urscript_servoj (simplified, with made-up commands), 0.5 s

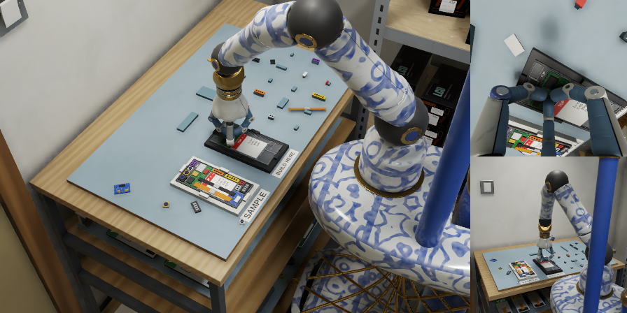R joints -38 32 -44 119 34 42 160, 455 9 27, 0 0 -100, -99 14 0, 7, tips 0 -12 130, 9 7 130, -10 6 130. Torso joints 486. Base. Camera -15 966 1120, 29 -61 -74, -91 -40 -3
servoj([-0.6581, 0.5612, -0.7727, 2.0695, 0.5862, 0.7396, 2.7940])
rq_move(242)
set_thumb([0.000, -0.012, 0.130])
set_index([0.009, 0.007, 0.130])
set_middle([-0.010, 0.006, 0.130])
set_torso([0.486])
set_base([0.000, 0.000, 0.0000])

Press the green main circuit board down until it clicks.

servoj([-0.6328, 0.5952, -0.7408, 2.0719, 0.6176, 0.7141, 2.7688])
rq_move(255)
set_thumb([0.000, -0.008, 0.129])
set_index([0.003, 0.001, 0.127])
set_middle([-0.003, 0.002, 0.127])
set_torso([0.484])
